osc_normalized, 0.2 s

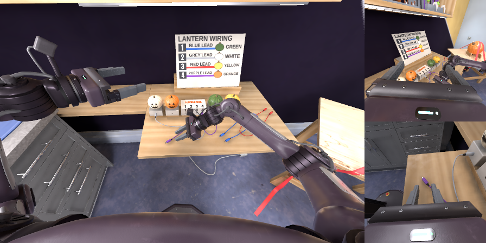R 474 40 54, -8 76 -64, 99 10 0, 32. L 452 169 378, 71 -67 -19, -69 -72 -3, 110. Base. Camera 132 4 568, 65 3 -76, 4 -100 0

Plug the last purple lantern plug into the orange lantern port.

[-0.002, 0.060, -0.030, 0.000, 0.000, 0.000, 0.43, 0.000, 0.000, 0.000, 0.000, 0.000, 0.000, -1.00, 0.000, 0.000, 0.000]
